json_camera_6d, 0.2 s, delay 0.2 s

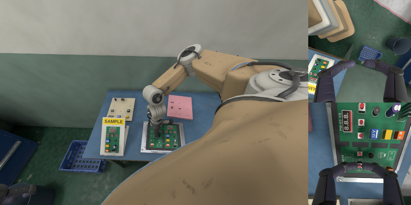R 12 173 664, 1 61 79, -4 79 -61, 6, tips 0 -12 129, 0 11 130. L -416 299 349, 0 61 79, -93 30 -23, 19, tips 0 18 130, 0 -17 130. Base. Head -40 53. Camera 660, 0 -61 -80
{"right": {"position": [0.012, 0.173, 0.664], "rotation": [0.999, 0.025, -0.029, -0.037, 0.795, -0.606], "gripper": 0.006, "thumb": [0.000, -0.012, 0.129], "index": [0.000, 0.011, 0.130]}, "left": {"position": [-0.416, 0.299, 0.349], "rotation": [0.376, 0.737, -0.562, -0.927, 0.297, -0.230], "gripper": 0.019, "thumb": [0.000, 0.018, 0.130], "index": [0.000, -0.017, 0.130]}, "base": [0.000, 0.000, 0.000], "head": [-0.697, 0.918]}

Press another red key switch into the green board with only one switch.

{"right": {"position": [0.013, 0.175, 0.667], "rotation": [0.999, 0.026, -0.027, -0.037, 0.794, -0.606], "gripper": 0.000, "thumb": [0.000, 0.004, 0.119], "index": [0.000, -0.013, 0.112]}, "left": {"position": [-0.417, 0.299, 0.349], "rotation": [0.376, 0.737, -0.562, -0.927, 0.297, -0.230], "gripper": 0.019, "thumb": [0.000, 0.018, 0.130], "index": [0.000, -0.017, 0.130]}, "base": [0.000, 0.000, 0.000], "head": [-0.695, 0.918]}
